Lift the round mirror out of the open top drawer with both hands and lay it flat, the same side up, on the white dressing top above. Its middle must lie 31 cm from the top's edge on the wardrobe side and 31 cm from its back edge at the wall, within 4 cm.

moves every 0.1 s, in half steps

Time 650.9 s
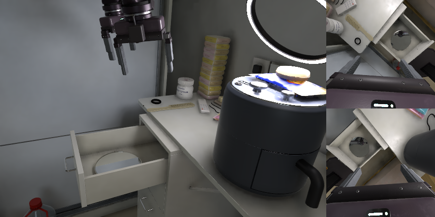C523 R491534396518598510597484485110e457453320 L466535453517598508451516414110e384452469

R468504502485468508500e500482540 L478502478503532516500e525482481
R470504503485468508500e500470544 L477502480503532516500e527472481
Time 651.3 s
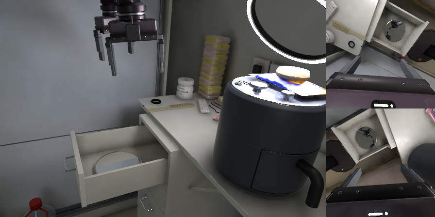C523 R484536397511599501599489511110e457447328 L461536448507599508429510430110e389447466

R470502503486468506500e493472548 L476502482504532514500e526476479
R470502503486468506500e490470551 L476502482503532516500e528476473
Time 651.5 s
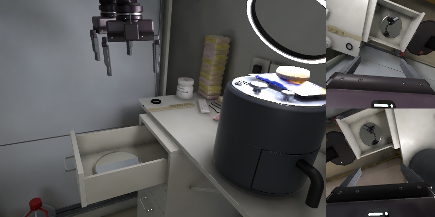C523 R481536398508600497597493524110e456444332 L459536446503600508421507439110e391444465

R472500503487470506500e486468556 L478500483503530516500e530478472
R478500503489476507500e487474548 L482500486503524511500e525482474
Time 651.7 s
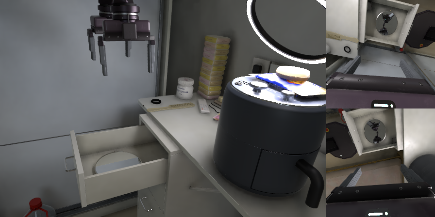C523 R478537399506600493593497536110e455440337 L457536445498600510414503449110e394441462

R484500499492482504500e488484538 L487500489501518509500e519490481
R490500497496490501500 L492500493e511498485
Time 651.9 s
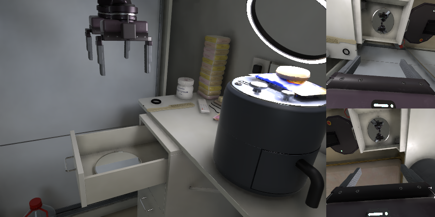C523 R477537399505599490591500542110e454438341 L456537443495599510410500456110e395440461

L495498496502502501500
hold
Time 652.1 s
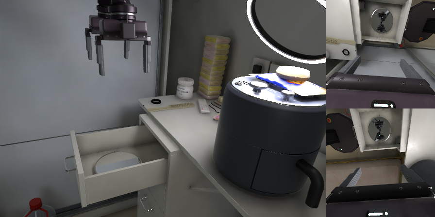C523 R476537399505599489590500544110e454437341 L455537443495599511410500457110e395440460

hold
R496498499
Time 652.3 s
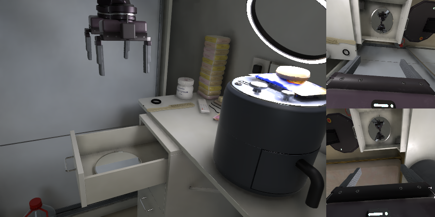C523 R476537399505599489590500544110e454437341 L455537443495599511410500457110e395440460

hold
hold
R495498496
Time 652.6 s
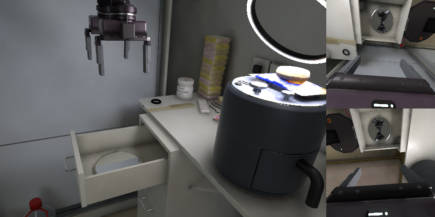C523 R476537399505599489590500544110e454437341 L455537443495599511410500457110e395440460

hold
hold
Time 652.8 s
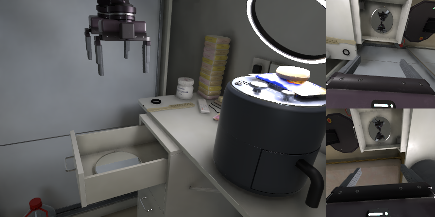C523 R476537399505599489590500544110e454437341 L455537443495599511410500457110e395440460

hold
R498500499 L498500499
R498504499e497512510 L498506499e506510494
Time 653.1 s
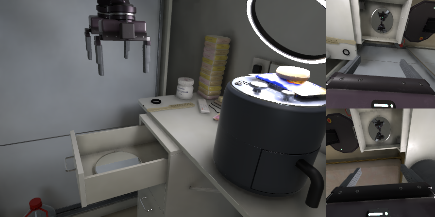C523 R476537399505599489590500544110e454437341 L455537443495599511410500457110e395440460

R497512497e497518510 L496512499e506518496
R497518497e498524508 L497518497e504524493
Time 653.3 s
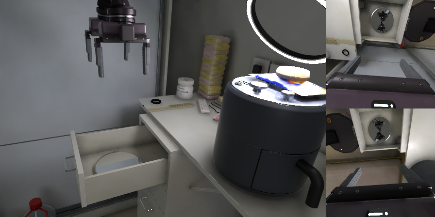C523 R476539399505599489590500544110e454439341 L455538443495599511410500457110e395441460

R499526497e497530510 L497526497e506528494
R497534497e497540510 L496534499e506536494
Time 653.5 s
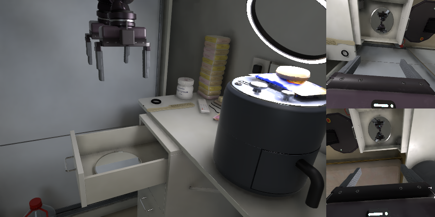C523 R476542399505599489590500544110e454442341 L455542443495599511410500457110e395444460

R497538497e497542510 L498536499e506540494
R499544497e495544509 L498542499e507544492
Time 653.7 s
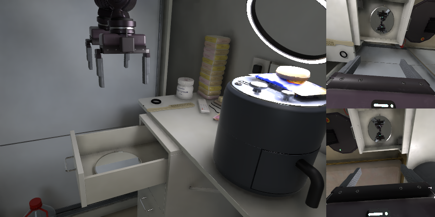C523 R476546399505599489590500544110e454446341 L455546443495599511410500457110e395448460

R498542499e495546509 L497544497e505544491
R498532499e497538510 L499534497e504536493
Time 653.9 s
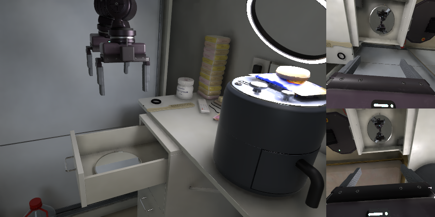C523 R476551399505599489590500544110e454451342 L455551443495599511410500457110e396453460

R497532497e498538508 L498532499e506538496
R497538497e498544508 L496538499e506544496
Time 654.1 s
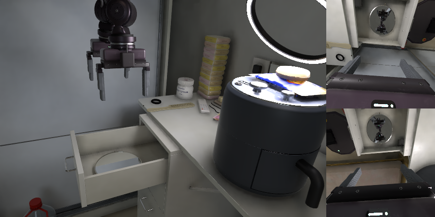C523 R476555399505599489590500544110e454455342 L455555443495599511410500457110e396457460

R499542497e496548507 L496542499e506546496
R499542497e498548508 L498540499e504548493
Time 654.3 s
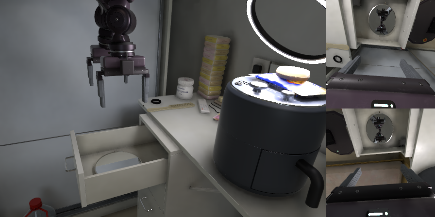C523 R476560399505599489590500544110e454460342 L455560443495599511410500457110e396462460

R497538497e496542507 L499536497e504542493
R497530497e498536508 L497532497e504534493
